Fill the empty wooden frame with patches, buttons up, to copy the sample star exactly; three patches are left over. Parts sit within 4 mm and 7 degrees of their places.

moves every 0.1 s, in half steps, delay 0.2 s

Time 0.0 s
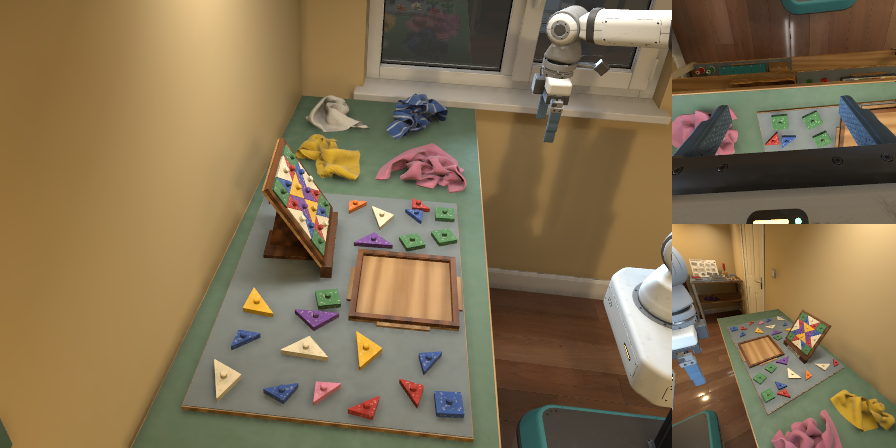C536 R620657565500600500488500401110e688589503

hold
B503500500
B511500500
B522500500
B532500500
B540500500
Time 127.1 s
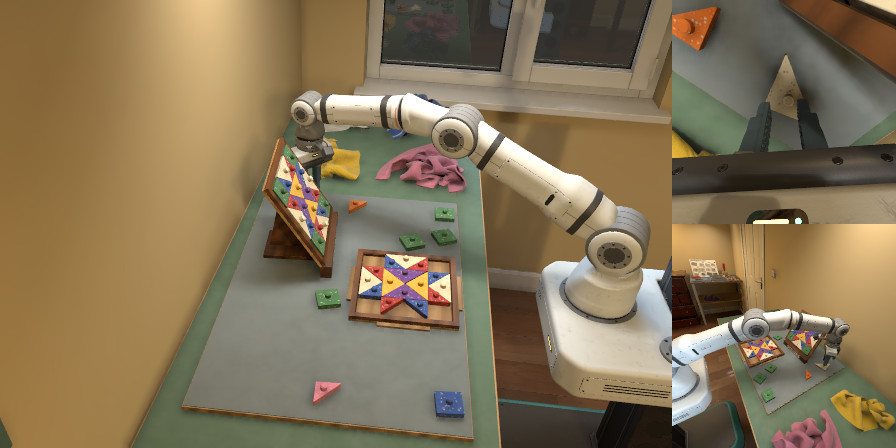C536 R485717589501600500421501439025e568650548

hold
hold
hold
R500516500
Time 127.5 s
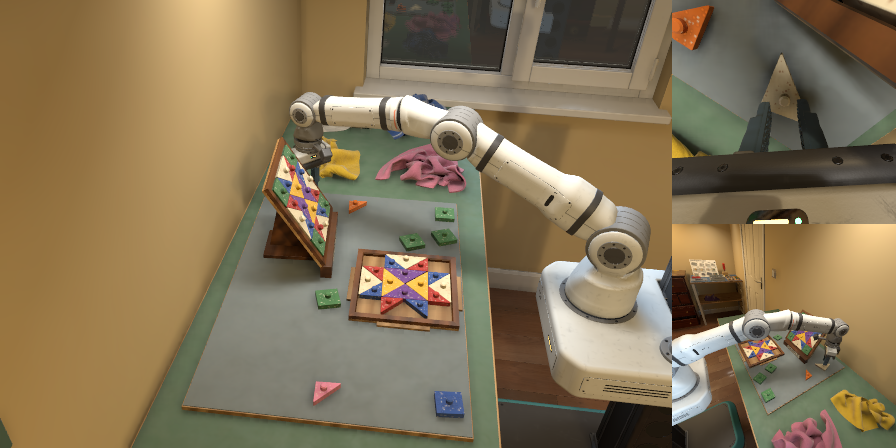C536 R485717589501600500421500439025e568651548

R498532500
R498534500
R500522500
R502510500
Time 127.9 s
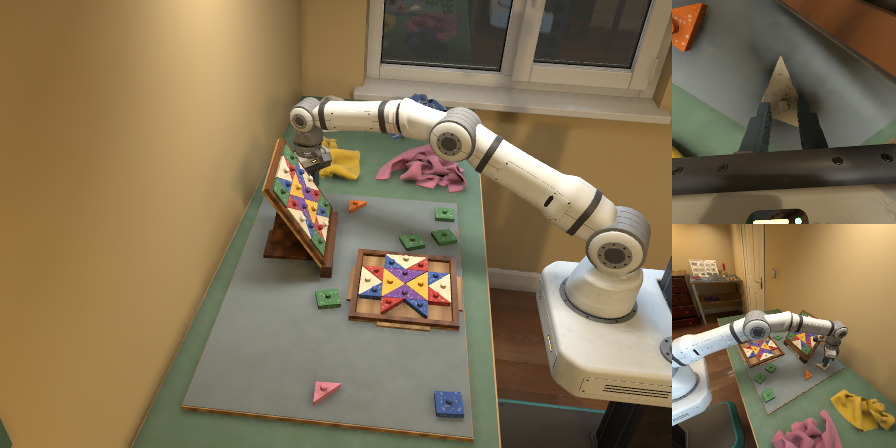C536 R484721589501600500421500439025e567652548

hold
hold
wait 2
R500498500500500500482
hold
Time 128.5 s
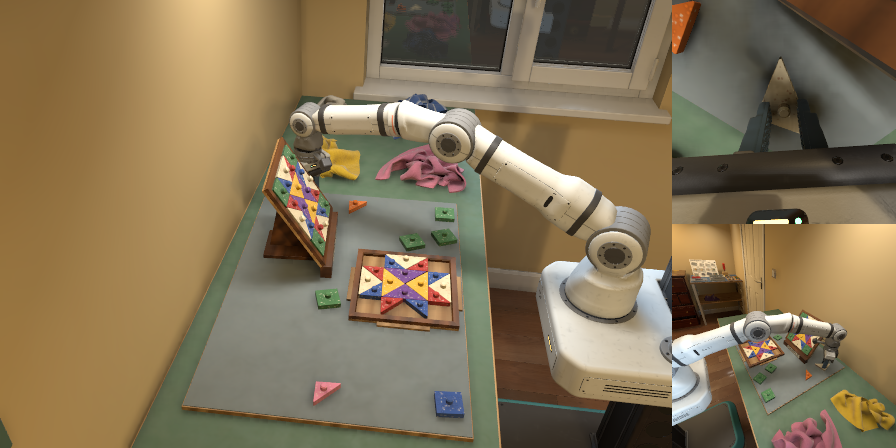C536 R485724589500600500421500439025e567652548

R500500500
hold
hold
hold
R500496500
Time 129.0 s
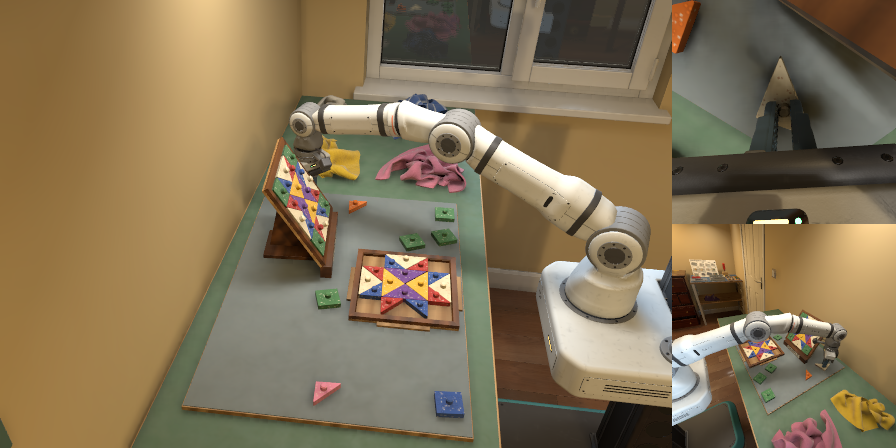C536 R485723589501600500421500439012e567653548

R500474500
R504452501
R522446504500498500500
R543454508500494500500
R567468503500492500500
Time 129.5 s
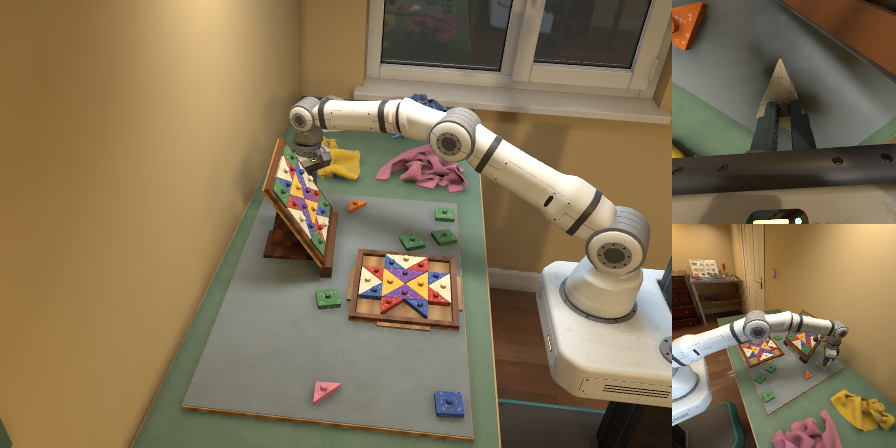C536 R485718589500600500421500439011e568651548

R584480488500490500500
R587490464500490500500
R581494442500488500500
R571498426498488498500
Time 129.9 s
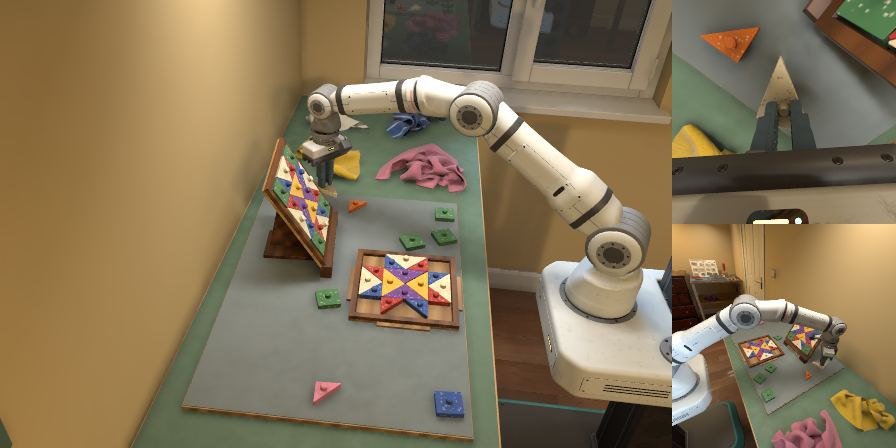C536 R498711589500600500424500434011e578633546

R563498417498488498500
R554498411498488498500
R547498407500488500500
R541500406500490500500
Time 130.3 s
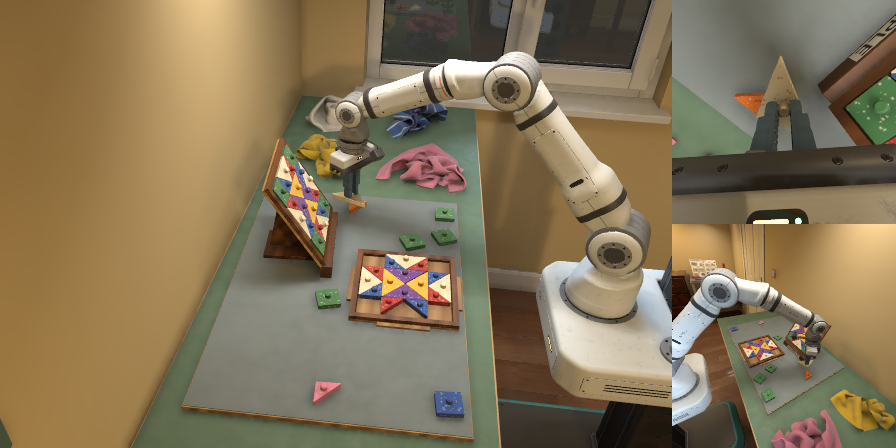C536 R514711574500600500430500428011e590615537

R537500403498490498500
R534498401498488498500
R530498400498488500500
R528498399498488500500
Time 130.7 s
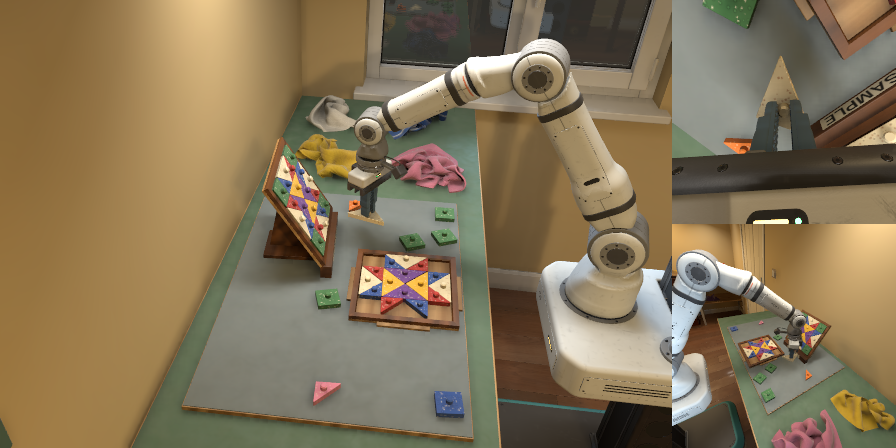C536 R524711554500600500437500423011e599606526

R525500401500488500500
R524500401500488500500
R524498399498488500500
R522498398498488500500
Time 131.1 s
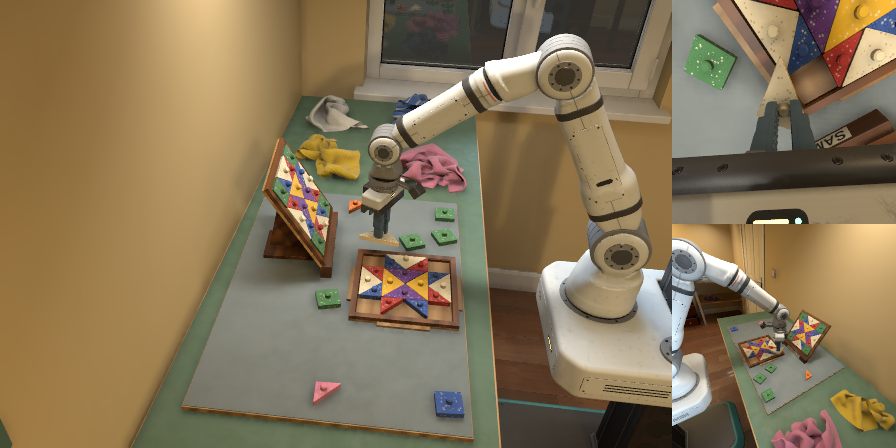C536 R530711532500600501444501417011e605600516

R520500398498490500500
R518502398498490500500
R518502400500488500500
R516506405500488500500
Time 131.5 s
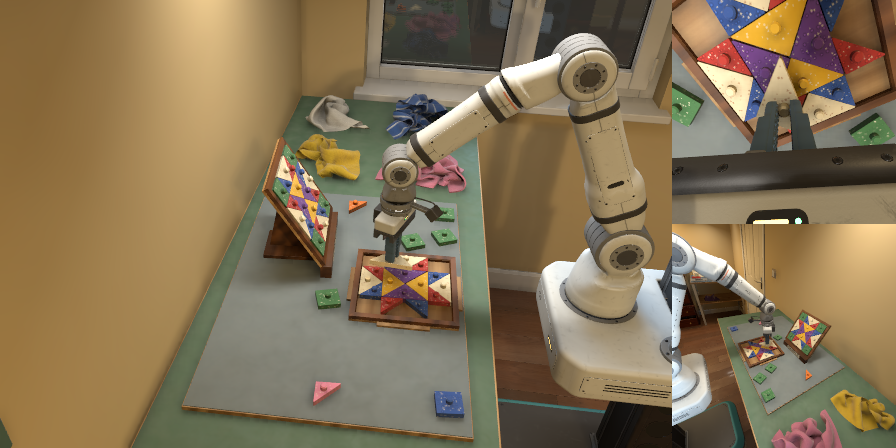C536 R535711513500600500451501413011e610598508

R512512417498490500500
R508520438498494500500
R506524460498496500500
R504516480
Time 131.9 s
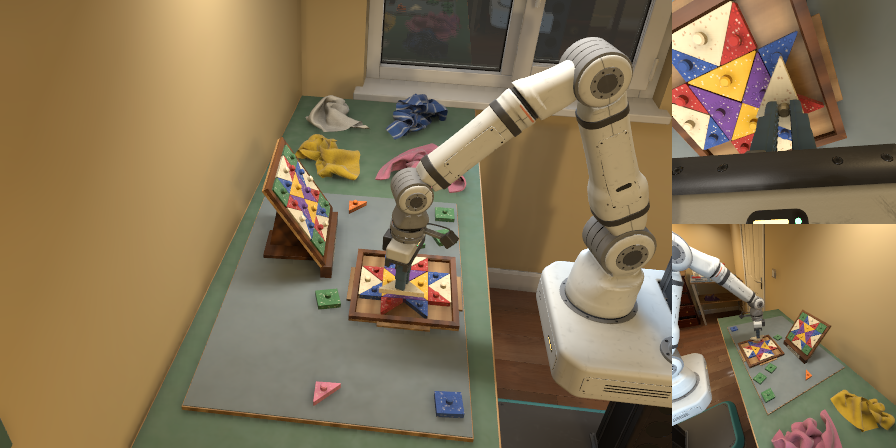C536 R539712490500600501459501409011e612597501

R501506494
hold
hold
R500514502
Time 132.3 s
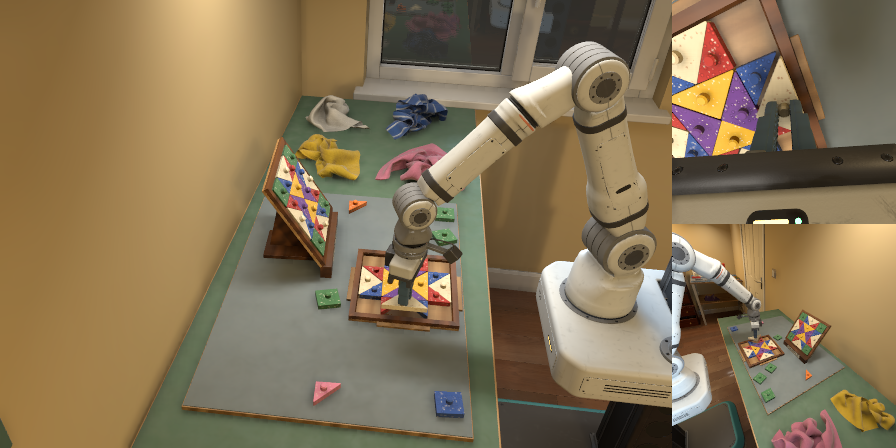C536 R540716485500600500460500408011e610598499

R499526504
R499528504
R501524504
R502518502
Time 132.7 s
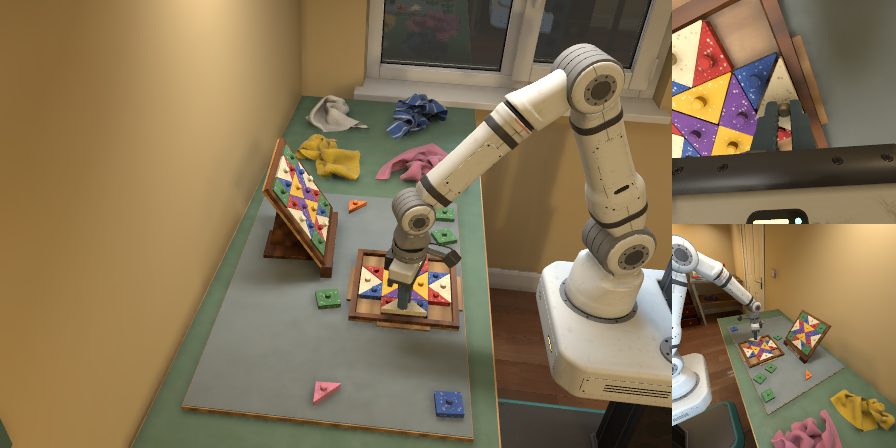C536 R540719485501600500460500408011e608599498

R500512502
hold
hold
R500500500
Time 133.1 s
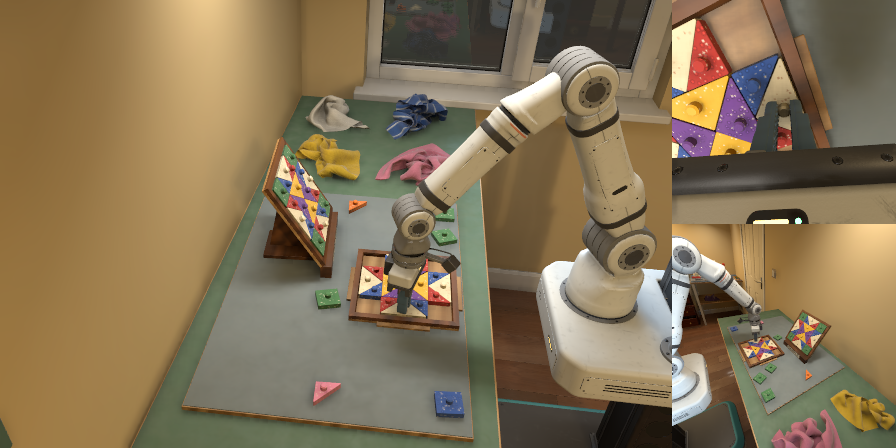C536 R540722486500600500460500408011e606600498

hold
hold
hold
R500500500500500500514
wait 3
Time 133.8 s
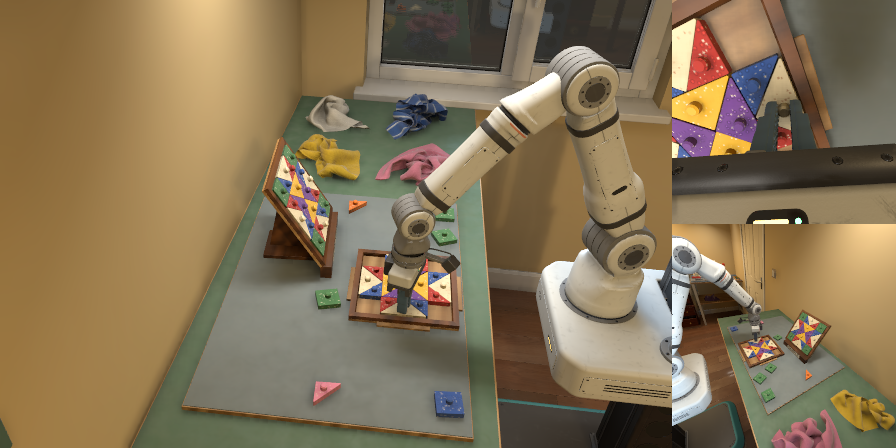C536 R540722486500600500460500408011e606600498

hold
hold
R500494500
R500480502
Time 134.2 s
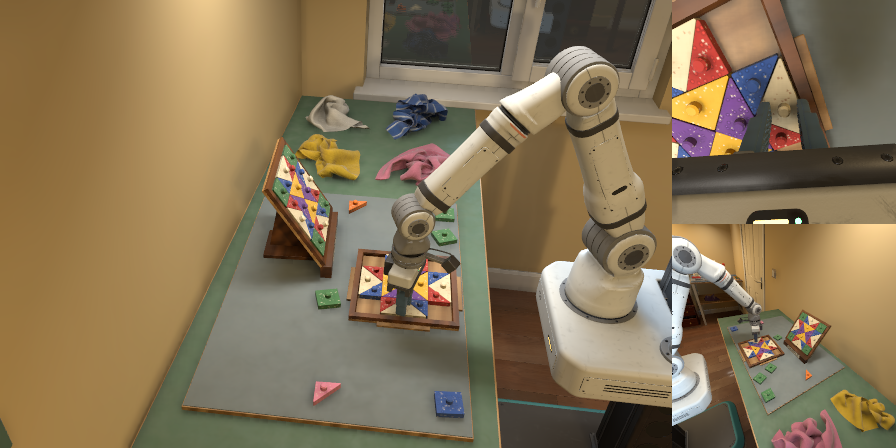C536 R540722486500600500460500408025e606600498

R491468504
R472462509
R449466512
R427476518500498500500
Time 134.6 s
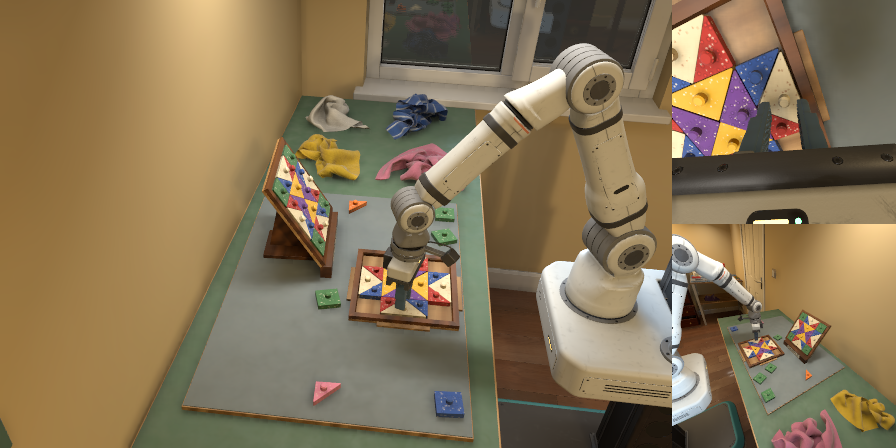C536 R539717486500600500460500408025e608599499

R410488523
R401496526
R401502526
R408506525502498500500
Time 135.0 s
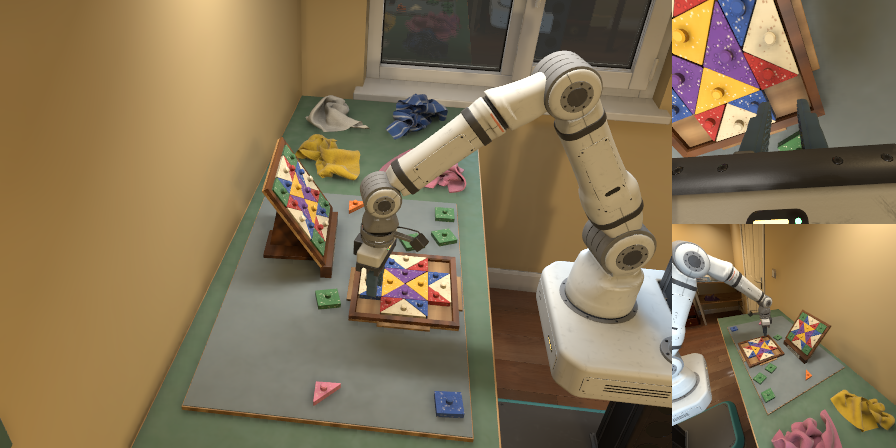C536 R524713489500600500461500408025e600603500

R422512521
R444520514
R466520510500500502500
R485512505
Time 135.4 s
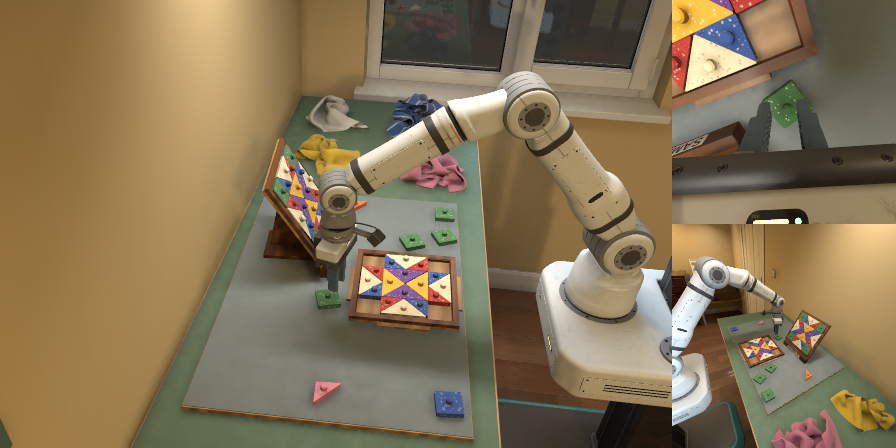C536 R503715495501600500462501407025e586613501

hold
hold
hold
hold
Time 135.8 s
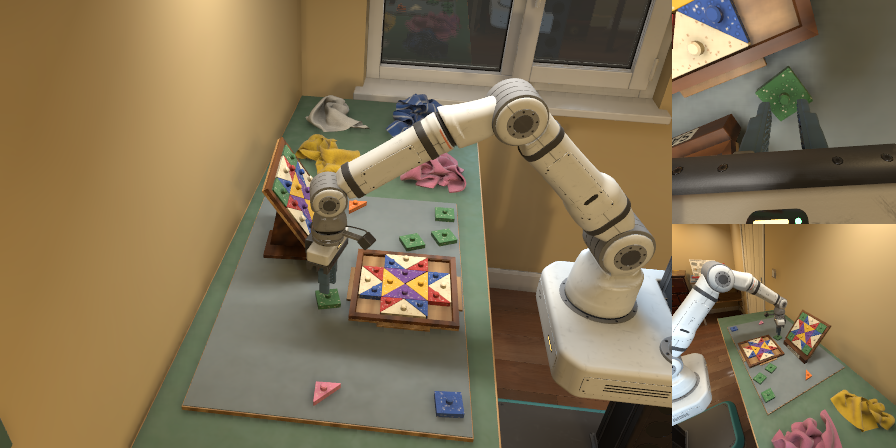C536 R500717496500600500462500407025e582616502

R500518498
R500534498
R500532500
R500520500
R500510500
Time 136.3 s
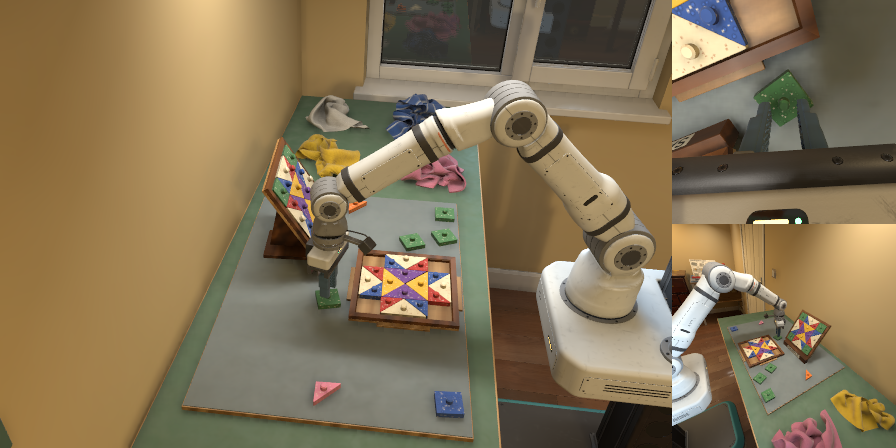C536 R500721495500600500462500407025e581617502

R500504500
hold
hold
hold
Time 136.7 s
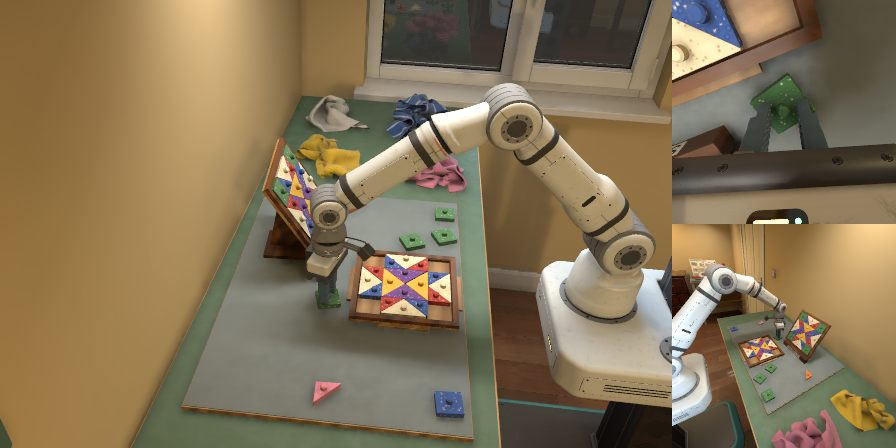C536 R500724495500600500462500407025e580618502

hold
R500500500500500500482
hold
hold
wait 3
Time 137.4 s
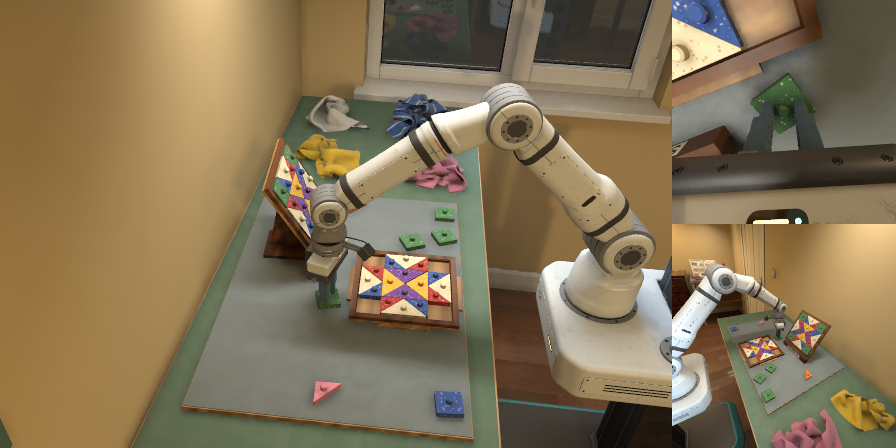C536 R500724495500600500462500408016e580618502

R500486500
R500462500
R511446504
R530448512500502500500
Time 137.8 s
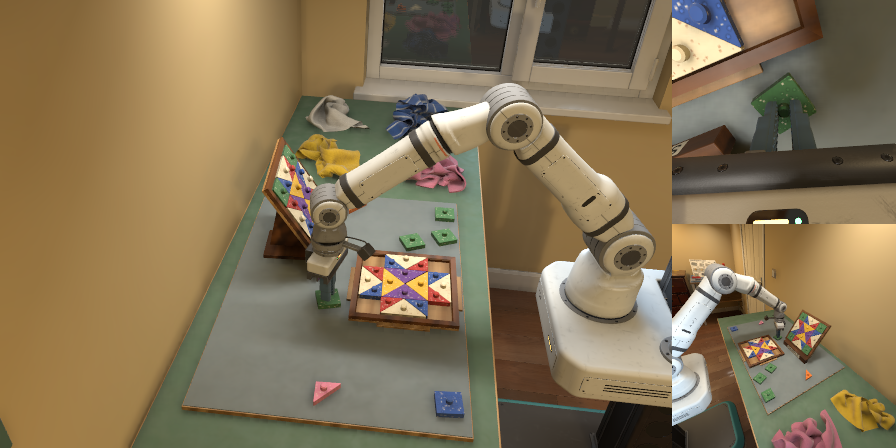C536 R500723495500600500462500408012e580618502

R551460520500506500500
R568474528500510500500
R581486534500510500500
R588492538500510498500
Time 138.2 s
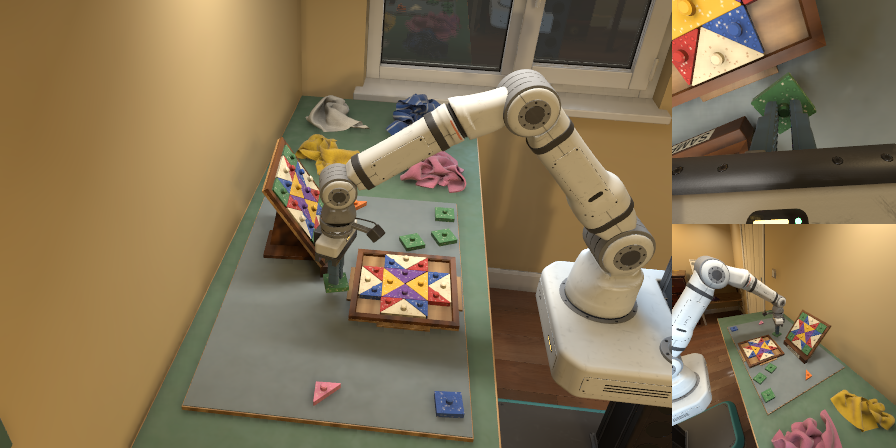C536 R506713498500600500460500408012e588611503

R590496538500512498500
R588498538500512498500
R591498536500512500500
R591498536500512500500
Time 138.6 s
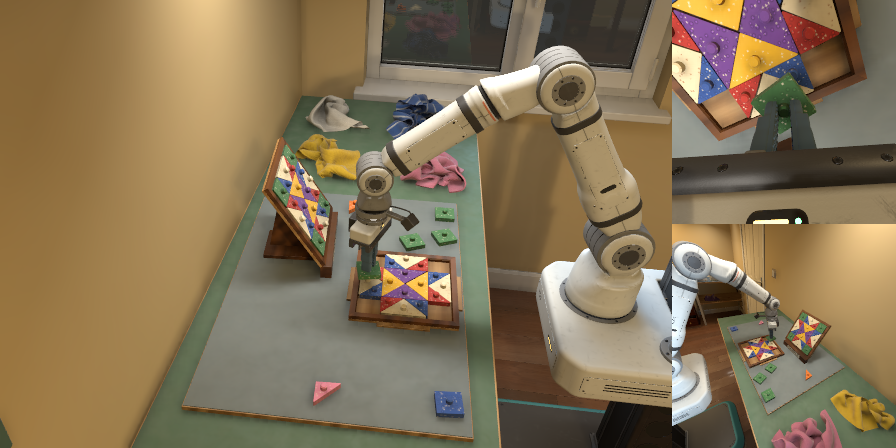C536 R524711506500600500453500412012e602602506

R590500538500512498500
R590502538500512498500
R587504535500510498500
R579508532500510500500
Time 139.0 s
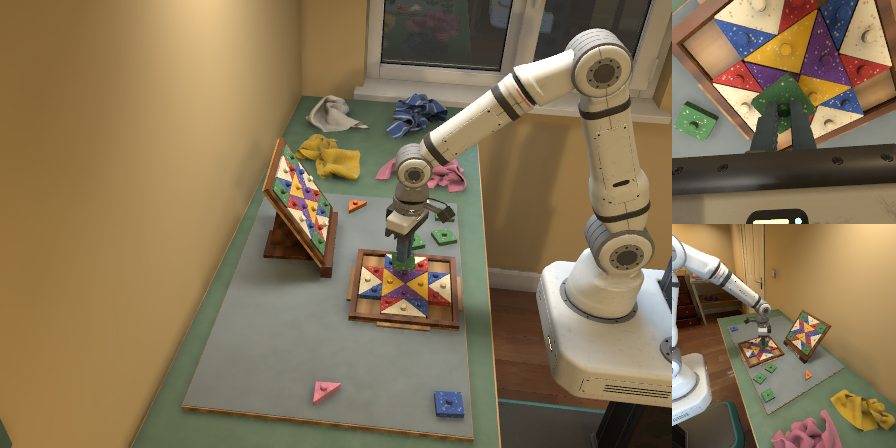C536 R544711514500600500445500417012e617595509

R564516527500508500500
R543522519500506498500
R526520511
hold
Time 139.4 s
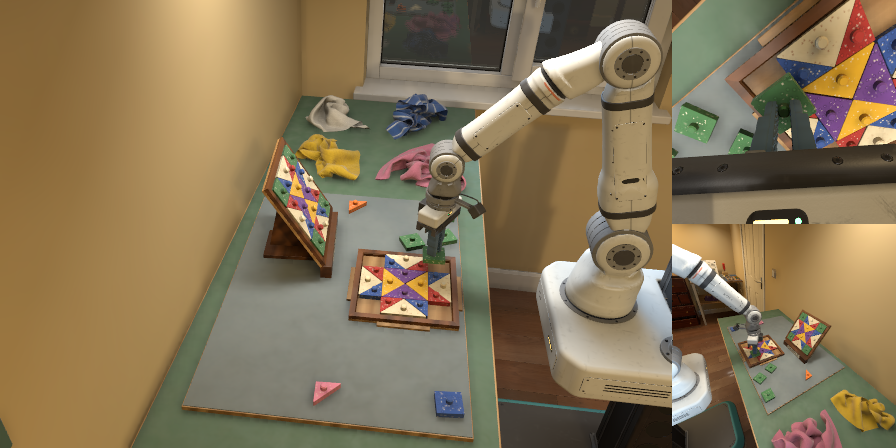C536 R560713521499600499439499421012e628592510

R502502502
hold
R500500500
hold
